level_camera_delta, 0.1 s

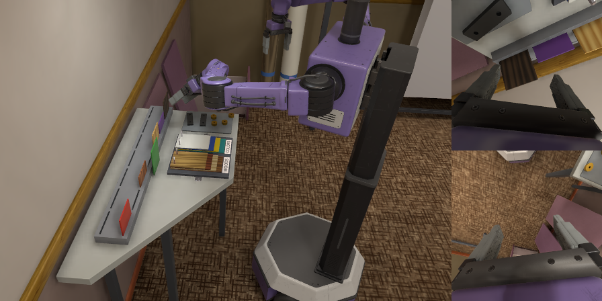R 233 677 1554, 0 100 0, -91 0 -42, 94. L -171 816 1340, -74 67 5, -43 -41 -80, 94. Base. Camera 935, 1 63 78, 100 -2 0

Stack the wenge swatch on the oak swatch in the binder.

R500500500 L486496525541466502500 B500500500
